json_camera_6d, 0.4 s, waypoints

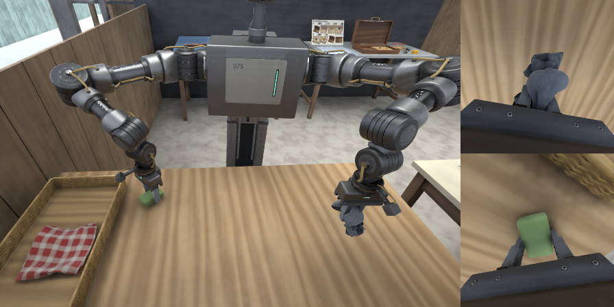R -295 156 872, -3 79 61, -73 -43 53, 51. L 339 181 661, -3 79 61, -100 -1 -4, 19. Base. Camera 683, 3 -79 -61
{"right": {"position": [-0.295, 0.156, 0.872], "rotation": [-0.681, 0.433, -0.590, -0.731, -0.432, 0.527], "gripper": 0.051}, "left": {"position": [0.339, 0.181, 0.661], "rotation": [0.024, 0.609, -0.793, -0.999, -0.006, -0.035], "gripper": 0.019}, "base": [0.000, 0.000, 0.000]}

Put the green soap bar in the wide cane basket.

{"right": {"position": [-0.304, 0.116, 0.841], "rotation": [-0.688, 0.429, -0.585, -0.725, -0.434, 0.535], "gripper": 0.045}, "left": {"position": [0.340, 0.180, 0.660], "rotation": [0.028, 0.609, -0.793, -0.999, -0.002, -0.037], "gripper": 0.010}, "base": [0.000, 0.000, -0.001]}
